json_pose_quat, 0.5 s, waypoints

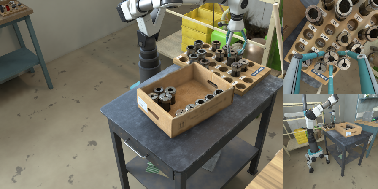R 585 99 888, 0 0 -100, -11 99 0, 50, tips 0 -31 198, 28 17 199, -26 15 199. Base. Camera 1325 -1201 1771, -60 50 -62, 68 73 -8
{"arm": {"position": [0.585, 0.099, 0.888], "rotation": [0.002, -0.053, 0.999, -0.002], "gripper": 0.050, "thumb": [0.000, -0.031, 0.198], "index": [0.028, 0.017, 0.199], "middle": [-0.026, 0.015, 0.199]}, "base": [0.000, 0.000, 0.000]}

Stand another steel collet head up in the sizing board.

{"arm": {"position": [0.585, 0.100, 0.865], "rotation": [-0.001, -0.059, 0.998, 0.003], "gripper": 0.035, "thumb": [0.000, -0.012, 0.194], "index": [0.002, 0.002, 0.191], "middle": [-0.001, 0.002, 0.190]}}
